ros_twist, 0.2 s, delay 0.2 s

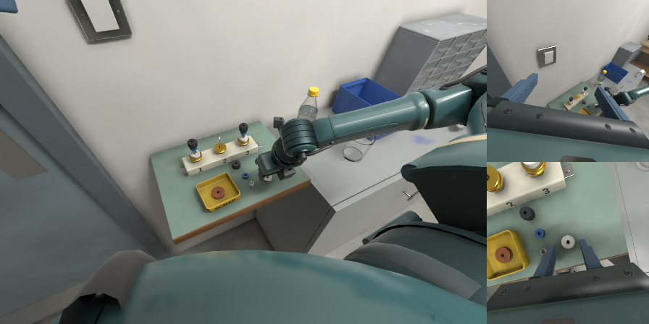R 392 -272 41, 36 -2 -93, -9 -100 -1, 45. L 435 91 476, 67 -67 -33, -73 -68 -10, 110. Base. Head -27 49. Camera 98 -36 512, 58 -30 -75, -46 -89 0

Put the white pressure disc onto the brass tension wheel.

right_twist: {linear: {x: 0.015, y: -0.001, z: -0.036}, angular: {x: 0.00, y: 0.00, z: 0.00}}
right_gripper: {position: 0.045}
left_twist: {linear: {x: 0.000, y: 0.000, z: 0.000}, angular: {x: 0.00, y: 0.00, z: 0.00}}
left_gripper: {position: 0.110}
cmd_vel: {linear: {x: 0.000, y: 0.000}, angular: {z: 0.00}}
head: {pan: 0.00, tilt: 0.00}
